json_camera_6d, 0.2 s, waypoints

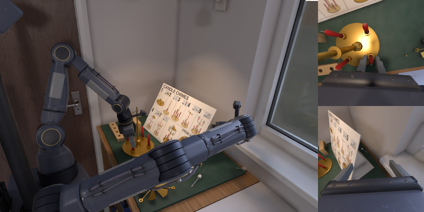R 285 97 932, 0 11 99, 100 2 -1, 110. L -130 184 1061, 18 86 47, 21 44 -88, 25. Base. Camera 717, 2 -90 -44
{"right": {"position": [0.285, 0.097, 0.932], "rotation": [0.022, -0.993, 0.114, 1.000, 0.021, -0.007], "gripper": 0.110}, "left": {"position": [-0.130, 0.184, 1.061], "rotation": [0.962, -0.256, 0.097, 0.205, 0.437, -0.876], "gripper": 0.025}, "base": [0.000, 0.000, 0.000]}

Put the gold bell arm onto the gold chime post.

{"right": {"position": [0.284, 0.099, 0.934], "rotation": [0.029, -0.995, 0.091, 1.000, 0.029, 0.007], "gripper": 0.070}, "left": {"position": [-0.132, 0.176, 1.057], "rotation": [0.961, -0.257, 0.097, 0.205, 0.437, -0.876], "gripper": 0.025}, "base": [0.000, 0.000, 0.000]}
